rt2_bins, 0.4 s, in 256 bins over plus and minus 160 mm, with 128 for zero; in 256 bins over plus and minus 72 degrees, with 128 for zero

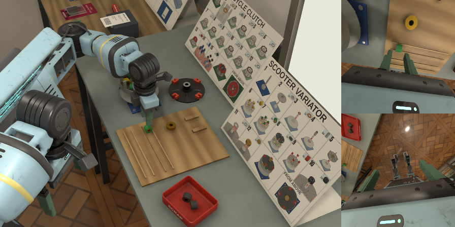R 365 -20 1203, 0 0 -100, 0 -100 0, 110. L 326 485 912, 0 0 -100, 68 -73 0, 32. Base. Camera 750 -457 1946, -24 67 -70, 94 34 0

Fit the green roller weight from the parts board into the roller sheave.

0 128 128 128 128 128 128 0 130 128 103 129 128 129 182 128 128 128
